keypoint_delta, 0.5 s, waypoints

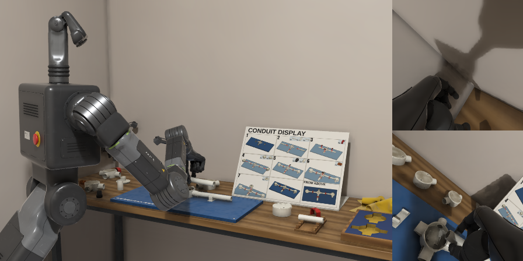R -24 454 1766, 5 100 5, 51 -7 86, 5, tips 16 32 124, 16 59 125, 7 45 62, -10 43 56, -22 42 51. L -426 468 2287, -2 100 4, 53 4 -85, 33, tips 15 -14 125, 15 -80 125, 6 -43 74, -10 -40 66, -22 -39 59. Base. Camera 540, 0 15 99, 100 1 0

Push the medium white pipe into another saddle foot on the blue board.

R381506574503500508497500499t503525490i505474489m500500500r500499500l500500500 L500500500503501496498500503t500500500i500500500m500500499r500500500l500500500 B500500500
